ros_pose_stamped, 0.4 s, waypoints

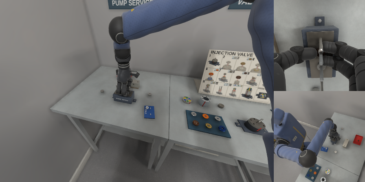R 613 96 62, 0 0 -100, -95 30 0, 4, tips 0 -16 158, 15 10 159, -15 11 160. Base. Head 3 40. Camera 140 2 478, 76 4 -65, 5 -100 0
pose: {position: {x: 0.6129, y: 0.0961, z: 0.0618}, orientation: {x: -0.590, y: 0.807, z: 0.000, w: 0.001}}
gripper: {position: 0.0041}
thumb: {thumb_x: 0.0000, thumb_y: -0.0160, thumb_z: 0.1581}
index: {index_x: 0.0152, index_y: 0.0103, index_z: 0.1595}
middle: {middle_x: -0.0152, middle_y: 0.0108, middle_z: 0.1596}
base: {forward: 0.0000, left: 0.0000, turn_left: 0.000}
head: {pan: 0.053, tilt: 0.701}

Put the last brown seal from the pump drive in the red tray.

pose: {position: {x: 0.6176, y: 0.0973, z: 0.1342}, orientation: {x: -0.591, y: 0.807, z: 0.000, w: 0.001}}
gripper: {position: 0.0000}
thumb: {thumb_x: 0.0000, thumb_y: -0.0137, thumb_z: 0.1566}
index: {index_x: 0.0152, index_y: 0.0089, index_z: 0.1580}
middle: {middle_x: -0.0152, middle_y: 0.0083, middle_z: 0.1581}
base: {forward: -0.0001, left: 0.0000, turn_left: 0.000}
head: {pan: 0.055, tilt: 0.701}
